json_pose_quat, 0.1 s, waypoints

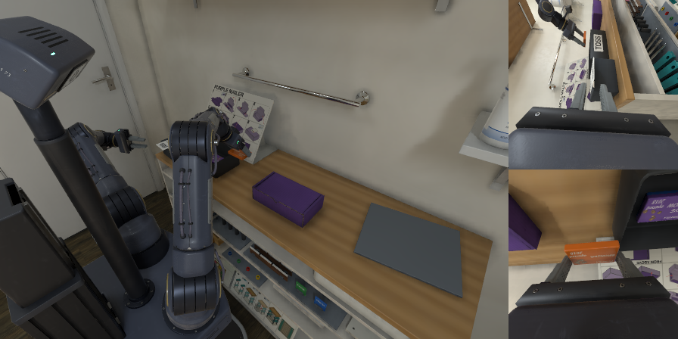R 532 135 901, 58 2 -82, -4 100 0, 84. L 315 588 862, 59 -80 -7, -4 6 -100, 25. Base. Camera -60 -539 1433, 58 58 -58, 69 -72 -3
{"right": {"position": [0.532, 0.135, 0.901], "rotation": [0.303, -0.017, 0.953, 0.004], "gripper": 0.084}, "left": {"position": [0.315, 0.588, 0.862], "rotation": [0.214, -0.227, 0.696, -0.647], "gripper": 0.025}, "base": [0.000, 0.000, 0.000]}

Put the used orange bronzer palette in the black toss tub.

{"right": {"position": [0.518, 0.238, 0.901], "rotation": [0.303, -0.018, 0.953, 0.006], "gripper": 0.074}, "left": {"position": [0.315, 0.587, 0.862]}, "base": [0.000, 0.001, 0.000]}
